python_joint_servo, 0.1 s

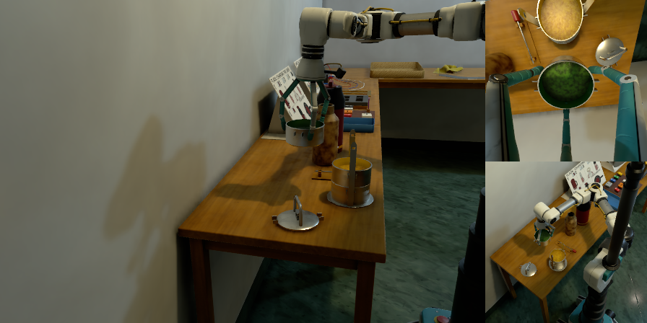R joints 89 35 -86 120 84 -94 31, 519 -59 202, 8 -1 -100, 60 80 4, 104, tips 0 -58 199, 50 29 200, -51 30 200. Torso joints 375. Camera 333 1051 523, 30 -89 -35, -95 -31 -4
arm.servo_j([1.545, 0.611, -1.499, 2.091, 1.474, -1.633, 0.548])
arm.gripper.move(0.104)
arm.move_thumb(0.000, -0.058, 0.199)
arm.move_index(0.050, 0.029, 0.200)
arm.move_middle(-0.051, 0.030, 0.200)
torso.move(0.375)

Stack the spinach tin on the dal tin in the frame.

arm.servo_j([1.602, 0.618, -1.444, 2.254, 1.587, -1.675, 0.604])
arm.gripper.move(0.089)
arm.move_thumb(0.000, -0.033, 0.197)
arm.move_index(0.019, 0.012, 0.196)
arm.move_middle(-0.018, 0.008, 0.195)
